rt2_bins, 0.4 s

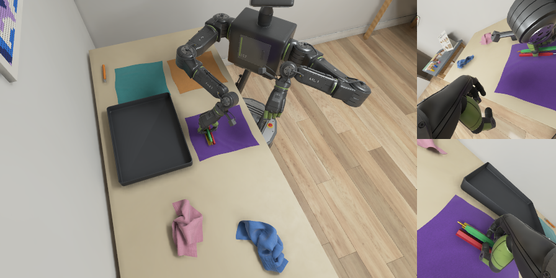R 525 -10 790, 0 1 -100, 72 -69 0, 4, tips 17 33 106, 18 59 107, 6 45 64, -10 41 58, -22 41 52. L 369 215 905, 1 -1 -100, -99 -13 0, 17, tips 17 -24 106, 17 -69 108, 7 -44 74, -10 -40 66, -22 -39 59. Base. Camera 1107 337 1835, -45 -26 -85, -51 86 0

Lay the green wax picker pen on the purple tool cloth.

0 128 128 128 128 128 128 223 128 123 128 127 133 128 128 128 128 128 128 128 128 128 128 128 128 128 128 128 128 210 128 128 128 128 128 128 128 128 128 128 128 128 128 128 128 128 128 128
